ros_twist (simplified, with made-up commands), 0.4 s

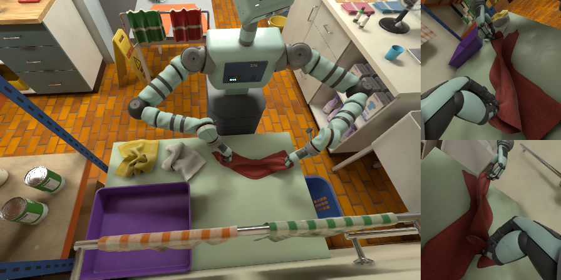R 417 -110 903, -1 0 -100, 62 79 -1, 0, tips 13 37 102, 14 48 105, 3 46 103. L 465 185 904, -1 0 -100, -34 94 0, 0, tips 10 -39 101, 18 -47 105, 2 -48 104. Base. Camera 790 -212 1716, -50 5 -86, 8 100 1

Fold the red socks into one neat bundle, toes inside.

right_twist: {linear: {x: -0.042, y: 0.000, z: -0.052}, angular: {x: 0.00, y: 0.00, z: 0.00}}
right_gripper: {position: 0.000}
right_thumb: {thumb_x: 0.000, thumb_y: 0.000, thumb_z: 0.000}
right_index: {index_x: 0.000, index_y: 0.000, index_z: 0.000}
right_middle: {middle_x: 0.000, middle_y: 0.000, middle_z: 0.000}
left_twist: {linear: {x: -0.041, y: -0.002, z: -0.052}, angular: {x: 0.00, y: 0.00, z: 0.00}}
left_gripper: {position: 0.000}
left_thumb: {thumb_x: 0.000, thumb_y: 0.000, thumb_z: 0.000}
left_index: {index_x: 0.000, index_y: 0.000, index_z: 0.000}
left_middle: {middle_x: 0.000, middle_y: 0.000, middle_z: 0.000}
cmd_vel: {linear: {x: 0.000, y: 0.000}, angular: {z: 0.000}}
